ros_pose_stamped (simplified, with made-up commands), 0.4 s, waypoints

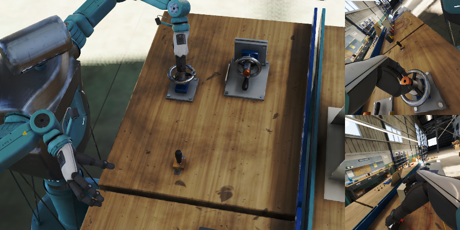R 452 -426 440, 87 -2 -49, 8 -98 18, 96, tips 15 -12 123, 21 106 124, 4 106 125. L 465 331 136, 0 0 -100, -32 95 0, 22, tips 16 -27 124, 23 -64 125, 6 -63 125. Base. Camera 852 -1076 1507, -20 63 -75, 97 22 -7
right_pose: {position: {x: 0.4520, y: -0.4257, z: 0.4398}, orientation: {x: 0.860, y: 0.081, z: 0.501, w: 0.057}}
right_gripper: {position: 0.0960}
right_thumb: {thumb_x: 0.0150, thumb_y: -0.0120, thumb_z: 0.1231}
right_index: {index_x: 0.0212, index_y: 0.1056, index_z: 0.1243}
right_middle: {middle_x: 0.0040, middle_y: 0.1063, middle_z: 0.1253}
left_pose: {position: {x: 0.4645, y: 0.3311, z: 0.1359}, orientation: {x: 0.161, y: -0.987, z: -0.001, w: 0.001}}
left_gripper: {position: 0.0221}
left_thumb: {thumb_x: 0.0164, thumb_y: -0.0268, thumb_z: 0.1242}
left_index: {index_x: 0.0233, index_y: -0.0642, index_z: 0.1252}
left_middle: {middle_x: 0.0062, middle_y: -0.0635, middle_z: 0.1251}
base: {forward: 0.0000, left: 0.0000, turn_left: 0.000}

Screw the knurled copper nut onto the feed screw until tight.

right_pose: {position: {x: 0.4521, y: -0.4256, z: 0.4399}, orientation: {x: 0.860, y: 0.081, z: 0.500, w: 0.057}}
left_pose: {position: {x: 0.4643, y: 0.3313, z: 0.1359}, orientation: {x: -0.296, y: -0.955, z: -0.002, w: 0.000}}
left_gripper: {position: 0.0070}
left_thumb: {thumb_x: 0.0154, thumb_y: -0.0457, thumb_z: 0.1182}
left_index: {index_x: 0.0225, index_y: -0.0547, index_z: 0.1223}
left_middle: {middle_x: 0.0063, middle_y: -0.0526, middle_z: 0.1207}
base: {forward: 0.0000, left: 0.0001, turn_left: 0.000}
